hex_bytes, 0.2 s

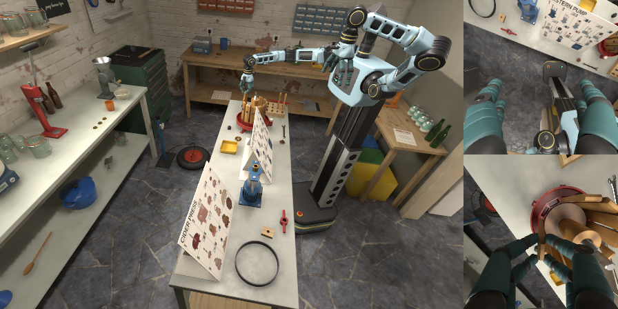R 147 765 1571, 0 100 -1, 81 -1 -59, 7, tips 19 -10 131, 19 13 131, -19 11 131, -19 -12 131. L 459 376 959, 0 100 0, -20 0 98, 112, tips 19 66 131, 19 -66 131, -19 -66 131, -19 66 131. Base. Camera 1022, 4 66 75, 100 -6 0

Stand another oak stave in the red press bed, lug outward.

7E981582F8148087F1FFF800800800800800800800800800800800800800800800800800800000800800800800800800800800800800800800800800800
